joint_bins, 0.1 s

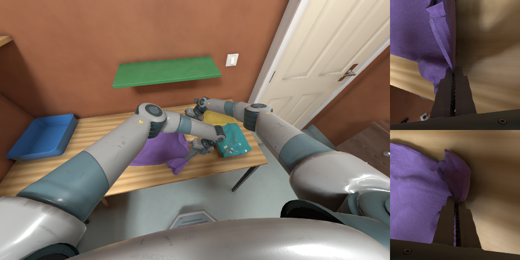R joints 65 15 -92 46 -62 48 11, 744 -14 42, 5 62 -78, 3 -79 -62, 4. L joints 73 -15 -124 68 85 -95 91, 491 -23 41, -2 61 -79, 3 -79 -61, 3. Torso joints 851. Base. Head -9 52. Camera 132 -13 769, 61 -9 -79, -15 -99 0

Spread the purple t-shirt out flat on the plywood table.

127 126 131 119 131 134 120 11 126 125 127 122 128 127 125 0 128 128 128 128 128 128
